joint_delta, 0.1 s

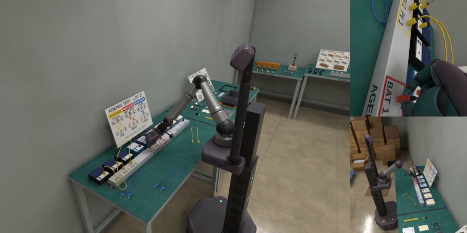R joints 24 51 42 110 -1 -5 -80, 557 151 64, 36 -11 -93, 35 94 3, 0, tips 13 37 123, 17 57 125, 7 45 63, -10 43 56, -22 42 51. Torso joints 687. Base. Camera -325 1212 1040, 47 -75 -47, -85 -53 0

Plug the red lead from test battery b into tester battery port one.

R501511495499495495497500t506528487i504472486m500500500r500500500l500500500 B500500500
